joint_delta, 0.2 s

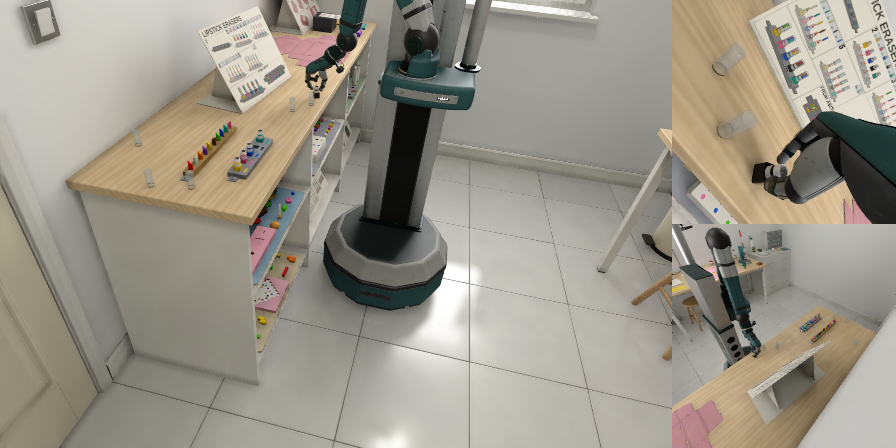R joints 107 26 145 -31 -26, -59 -376 842, -28 -1 -96, 6 -100 0, 10, tips 15 29 125, 16 65 125, 6 44 73. Torso joints 619. Base. Camera 1619 49 1526, -77 -14 -62, -23 97 6

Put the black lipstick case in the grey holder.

R502498500502498500t500500500i500500500m500500501 B500500500
